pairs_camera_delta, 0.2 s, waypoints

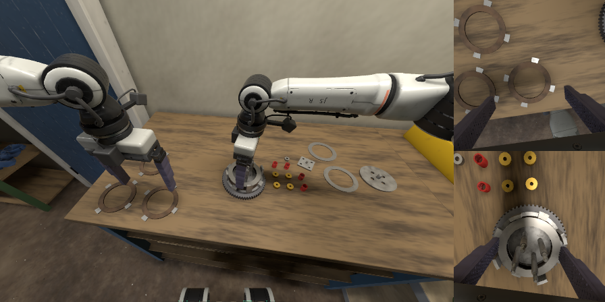R 59 64 494, 0 70 72, -34 67 -66, 104. L -209 83 400, 0 70 72, 99 10 -10, 121. Base. Head 0 46. Camera 455, 0 -70 -72

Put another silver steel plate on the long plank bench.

R: position x=+0 y=-24 z=-24 rotation rx=+0.2 ry=+0.6 rz=+0.2 grip=-10 | L: position x=+0 y=+0 z=+0 rotation rx=-0.2 ry=+0.5 rz=+0.5 | base forward=+0 left=+0 turn_left=+0.0 | head pan=+0.0 tilt=-0.1
